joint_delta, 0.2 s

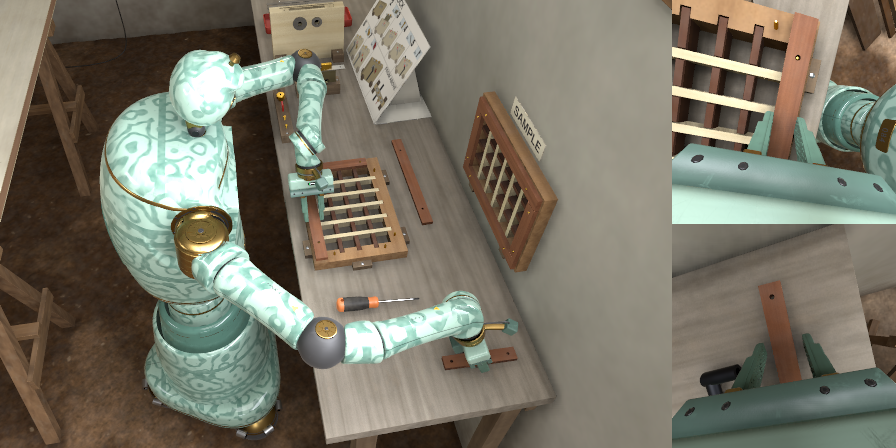R joints 96 55 -94 68 -116 70 -2, 653 -443 23, 37 -1 -93, -3 -100 0, 49. L joints 98 28 -95 130 -124 81 -10, 347 7 50, 1 -32 -95, -100 0 -1, 29. Torso joints 257. Base. Camera 222 -981 1196, 12 63 -76, 98 -18 1

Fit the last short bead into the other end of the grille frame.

R494491501488502494500500 L496498495496495498499490
